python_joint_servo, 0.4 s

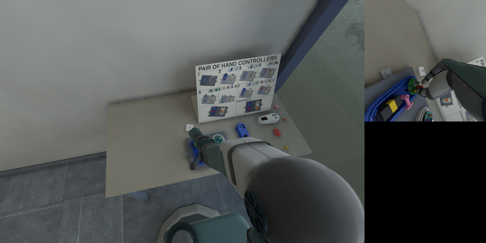R joints -86 34 125 -23 -27, 97 515 60, 28 15 -95, -30 95 6, 4, tips 15 33 125, 15 60 125, 6 43 72. Torso joints 579. Base. Head 77 60. Camera -45 238 764, 11 48 -87, 98 -22 0
arm.servo_j([-1.503, 0.592, 2.188, -0.406, -0.467])
arm.gripper.move(0.004)
arm.move_thumb(0.015, 0.033, 0.125)
arm.move_index(0.015, 0.060, 0.125)
arm.move_middle(0.006, 0.043, 0.072)
torso.move(0.579)
base.move(0.000, 0.000, 0.000)
head.move(1.349, 1.051)

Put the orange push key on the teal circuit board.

arm.servo_j([-1.484, 0.523, 2.195, -0.342, -0.468])
arm.move_thumb(0.015, 0.032, 0.124)
arm.move_middle(0.006, 0.044, 0.074)
